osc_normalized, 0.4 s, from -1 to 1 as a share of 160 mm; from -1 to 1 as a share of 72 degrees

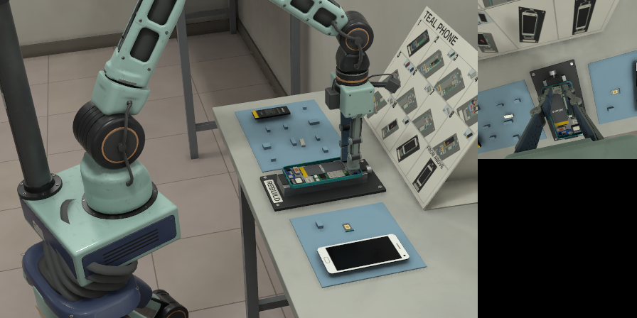R 480 -184 61, 2 -1 -100, -42 -91 0, 28. Base. Camera -418 -1050 862, 48 69 -54, 80 -60 -5

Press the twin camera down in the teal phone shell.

[0.003, 0.001, -0.033, 0.001, 0.002, 0.002, 0.99, 0.000, 0.000, 0.000]
